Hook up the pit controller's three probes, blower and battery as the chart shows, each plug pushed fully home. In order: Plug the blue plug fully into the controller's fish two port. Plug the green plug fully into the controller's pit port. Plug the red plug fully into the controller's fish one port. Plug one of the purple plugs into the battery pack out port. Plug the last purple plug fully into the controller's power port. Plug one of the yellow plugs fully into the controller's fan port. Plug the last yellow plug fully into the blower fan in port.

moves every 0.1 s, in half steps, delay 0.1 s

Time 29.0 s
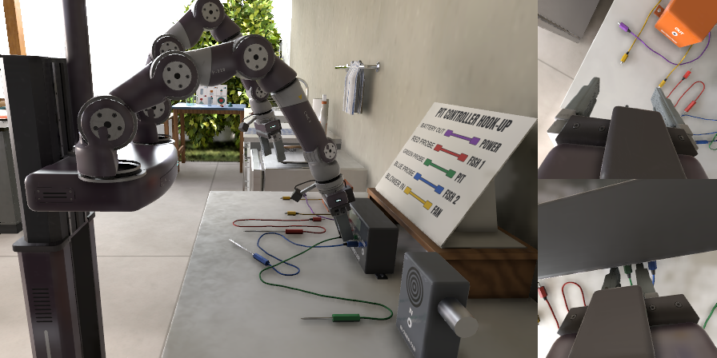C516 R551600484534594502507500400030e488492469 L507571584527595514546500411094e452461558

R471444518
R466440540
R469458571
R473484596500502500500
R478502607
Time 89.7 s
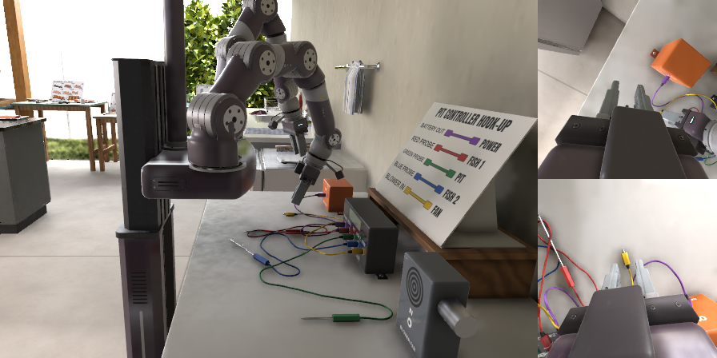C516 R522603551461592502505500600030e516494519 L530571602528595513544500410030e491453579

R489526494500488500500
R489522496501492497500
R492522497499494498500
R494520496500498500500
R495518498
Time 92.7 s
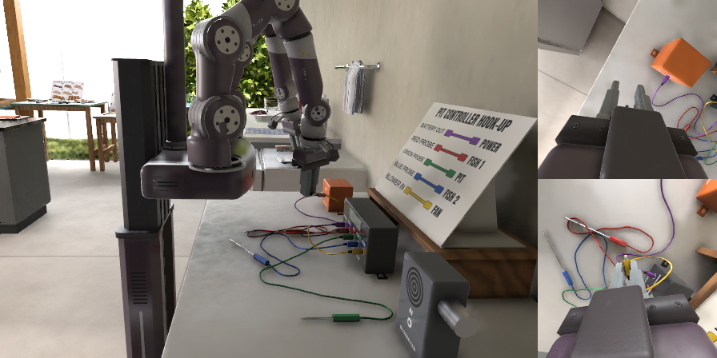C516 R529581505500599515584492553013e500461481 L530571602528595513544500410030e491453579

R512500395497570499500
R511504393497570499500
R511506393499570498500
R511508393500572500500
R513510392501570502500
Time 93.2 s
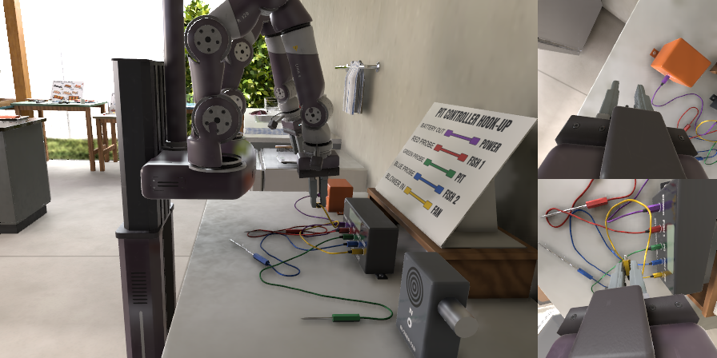C516 R532581478510599512599491492013e498461468 L530571602528595513544500410030e491453579

R514510389502570499500
R518512388504570498500e516512446
R520514389505568497500e520516444
R523518390509568496500e517524441
R525518393510566493500
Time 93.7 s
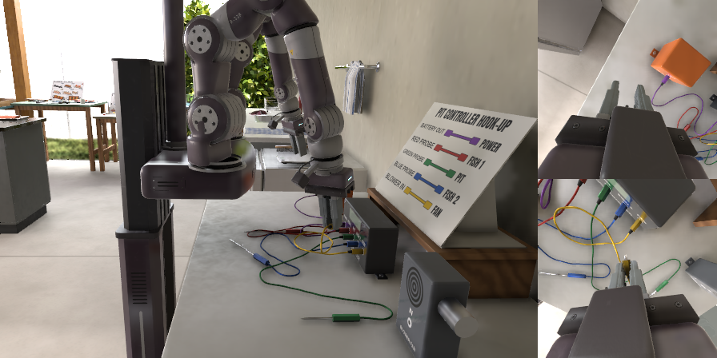C516 R538584449518598510574494434013e501465453 L530571602528595513544500410030e491453579

R526518395509562491500
R527518397508560489500
R526518406507554488500
R525516417507546488500
R521512433506538489500
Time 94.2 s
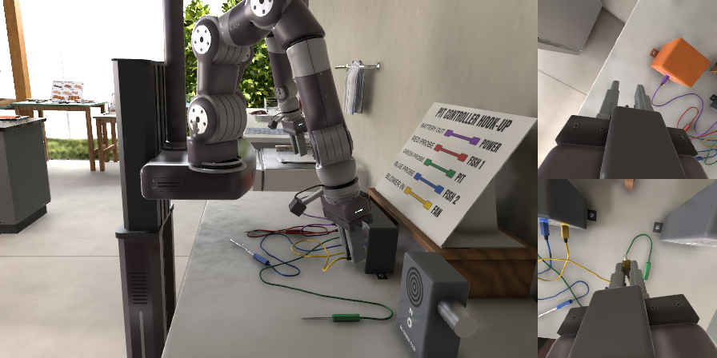C516 R546589423531595507529498404013e503474439 L530571602528595513544500410030e491453579

R517510443504530489500
R512508459503522492500
R509504472502516495500
R504500485
R500498496499504498500
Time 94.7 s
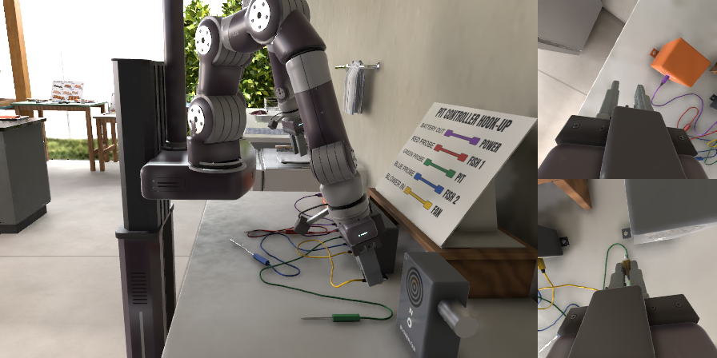C516 R550592411538592503508500400013e503479435 L530571602528595513544500410030e491453579

R500498500
hold
hold
hold
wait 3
R498498505
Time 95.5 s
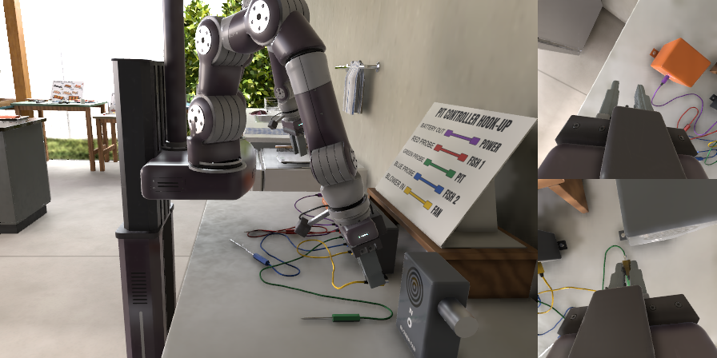C516 R550592411538592502507500400013e503479435 L530571602528595513544500410030e491453579

hold
R499500503
hold
hold
hold
hold
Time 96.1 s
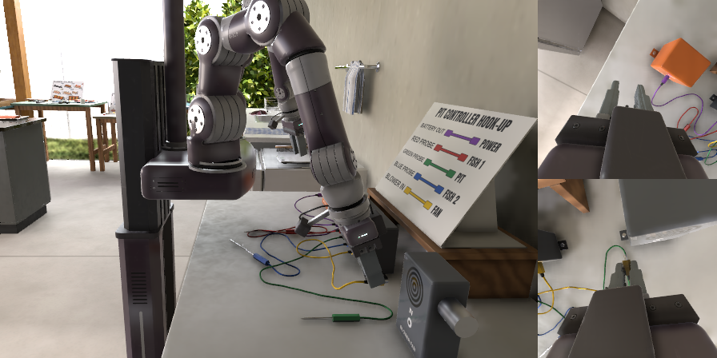C516 R550592411538592502507500400013e503479435 L530571602528595513544500410030e491453579

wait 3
R500506487
R503516470
R505522460
R506524455
R505524454
R504522456
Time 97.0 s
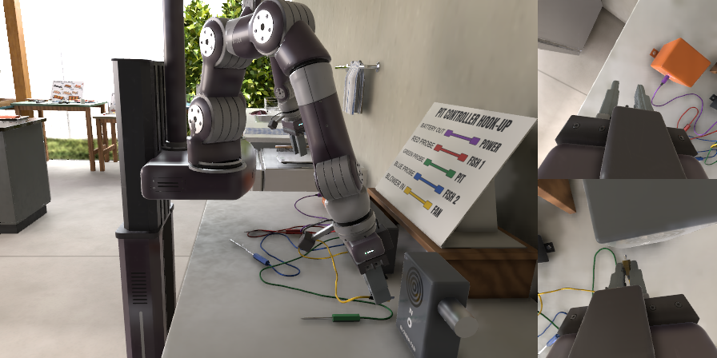C516 R551597402538592503507501400013e506486427 L530571602528595513544500410030e491453579

R503518465
R506514475
R509506487
R511500495
R513496500
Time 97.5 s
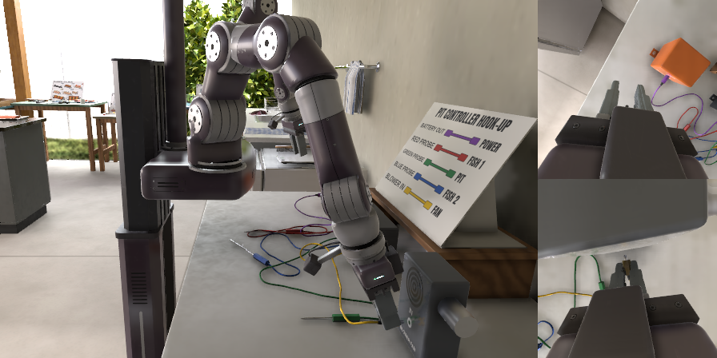C516 R554602395538592503507500400013e508490423 L530571602528595513544500410030e491453579

R512498503
R512498503
R513498500
R512498501
hold
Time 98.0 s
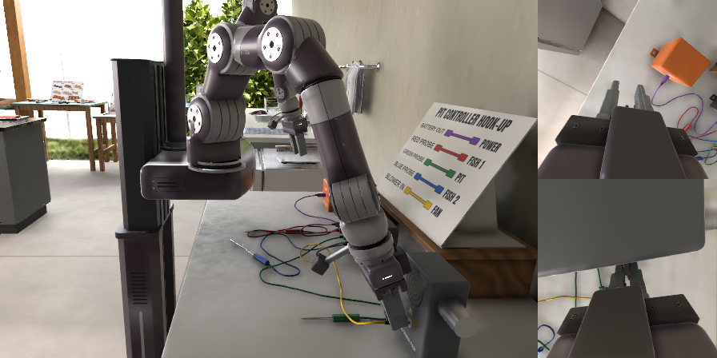C516 R556602395538593503507500400013e510490423 L530571602528595513544500410030e491453579

hold
R512498501
R516498501
R521498501
R522498501
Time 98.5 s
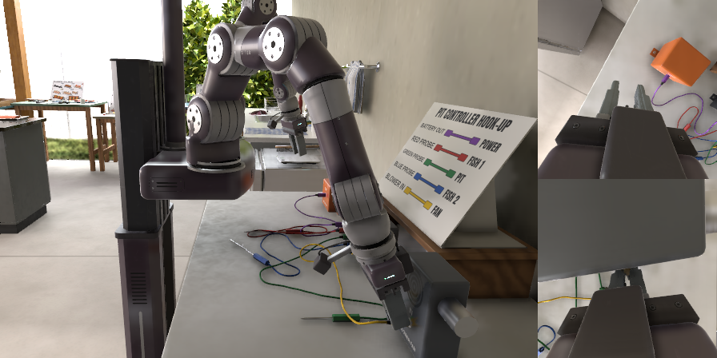C516 R558602395538593502506500400013e511491423 L530571602528595513544500410030e491453579

R516498501
hold
R511498499
R504498500
R500498500
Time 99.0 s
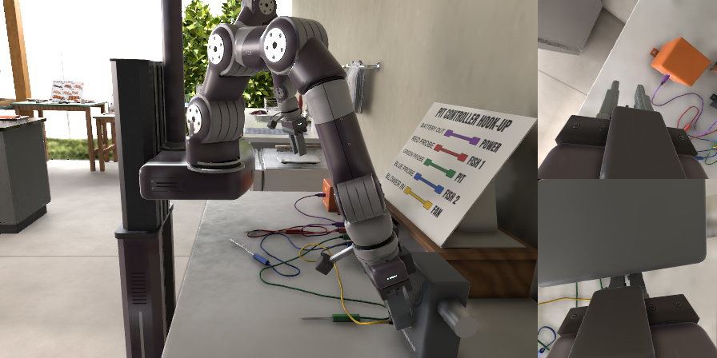C516 R558602395538593503507500400013e511491423 L530571602528595513544500410030e491453579

R496498500
hold
R496498500500500500517
hold
hold
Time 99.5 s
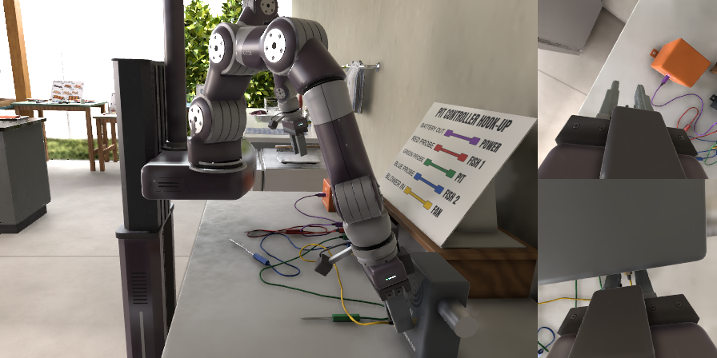C516 R557602395538592503507500400030e510491423 L530571602528595513544500410030e491453579

hold
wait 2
R492480502
R486462502500500500540
R476446509500502500540
R471438523500506500540e476440524
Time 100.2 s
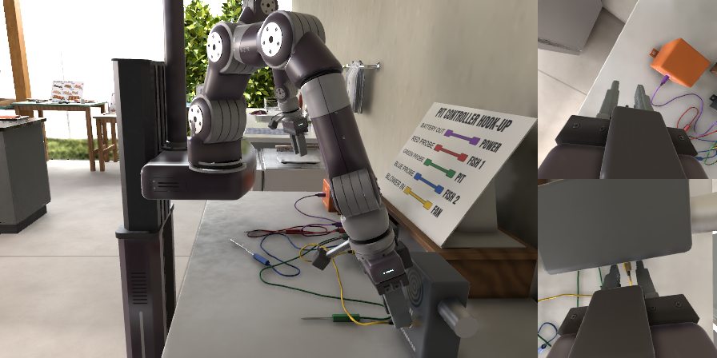C516 R555597395538592502506500400059e507485425 L530571602528595513544500410030e491453579

R468436544501512502523
R469444565500518504500
R472454582501520506500
R476462589503522505500
R477468586503524505500
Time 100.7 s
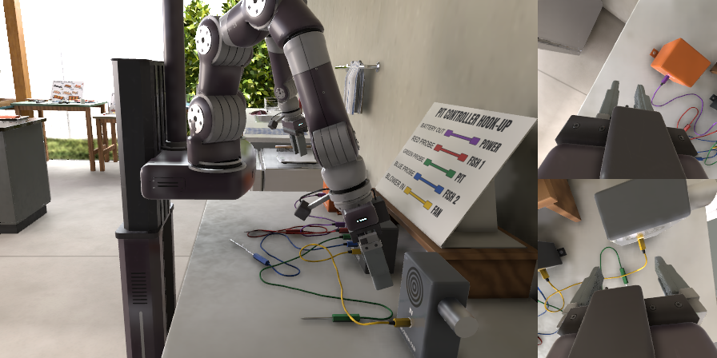C516 R547582410536593496491499400093e500468441 L530571602528595513544500410030e491453579

R477472584503524505500
R478474575504520505500
R480478565504516503500
R485482553504514503500
R488486545504512503500
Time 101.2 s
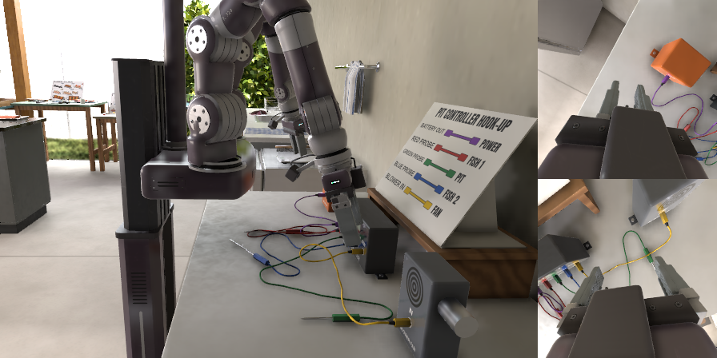C516 R542575430531594490472499404093e495458454 L530571602528595513544500410030e491453579

R491490533502508504500
R492492521501504502500
R494496511
R498498505
hold
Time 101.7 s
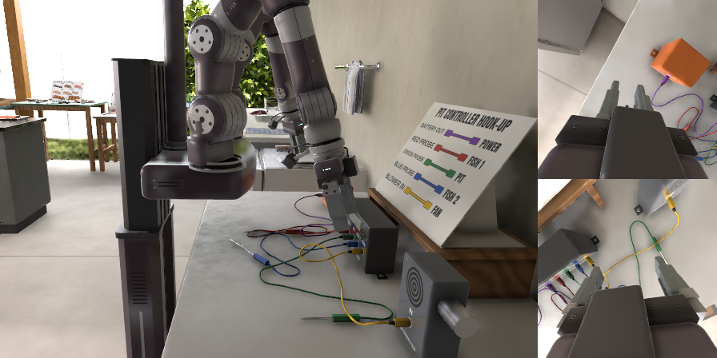C516 R540573436529595489467500406093e495456456 L530571602528595513544500410030e491453579

hold
hold
R499500498500502500500
hold
R498498501
hold
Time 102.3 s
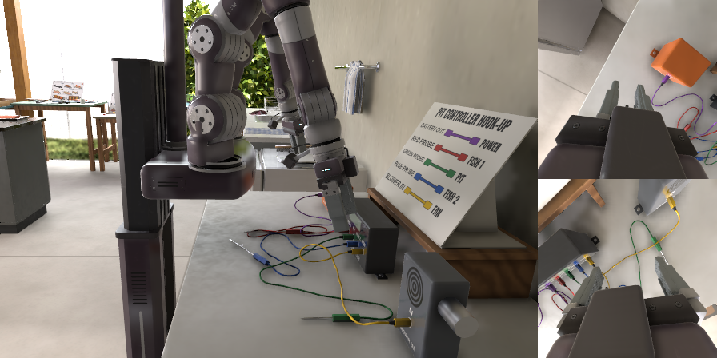C516 R540573436529595489466500406093e496456456 L530571602528595513544500410030e491453579

hold
hold
hold
hold
hold
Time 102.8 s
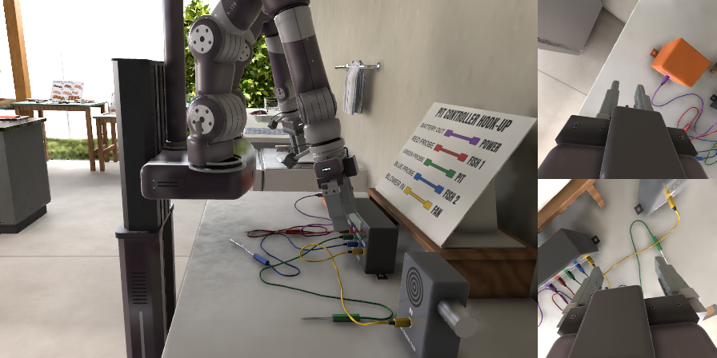C516 R540573436529595489466500406093e495455456 L530571602528595513544500410030e491453579

hold
hold
hold
hold
hold
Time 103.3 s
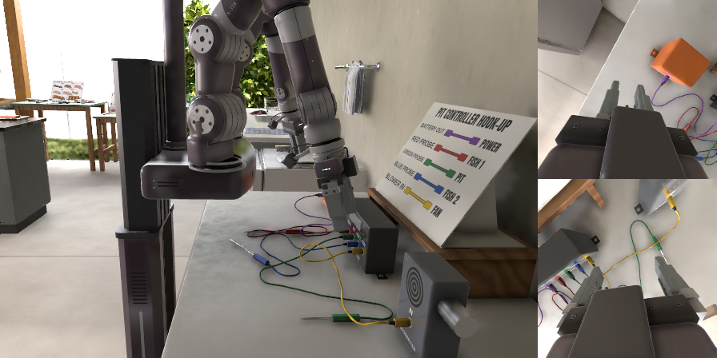C516 R540573436529595489466500406093e495455456 L530571602528595513544500410030e491453579

done
